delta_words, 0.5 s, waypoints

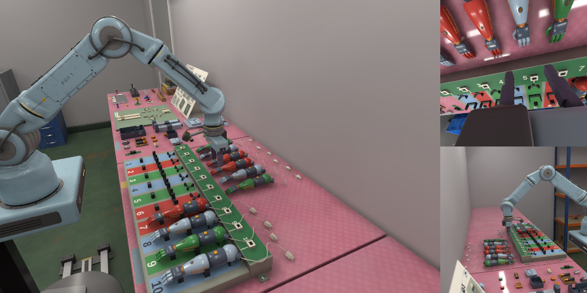R -33 419 788, -1 100 -1, 39 0 -92, 47. Base. Camera 492, -1 44 90, 100 3 0

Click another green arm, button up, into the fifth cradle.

R right 136 down 44 near 20 tipaway 1
